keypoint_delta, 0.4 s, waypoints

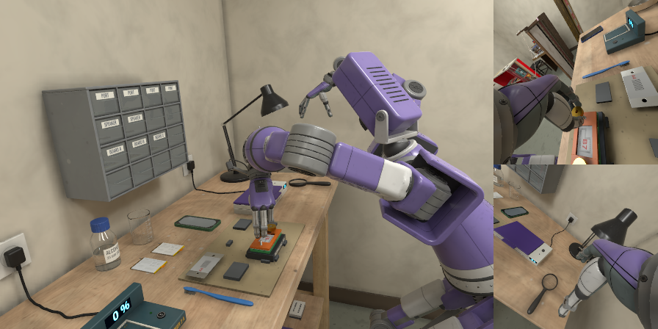R 280 184 1387, 0 100 0, -96 0 29, 96, tips 15 -12 123, 21 106 124, 4 106 125, -13 107 122. L 4 405 802, 0 100 0, -7 0 100, 18, tips 15 -31 124, 24 -64 125, 6 -64 125, -10 -42 56. Base. Camera 497, -2 26 96, 100 8 0

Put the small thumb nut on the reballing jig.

R500500500 L500507500496499483505499515t501493498i499505499m500503499r500500501
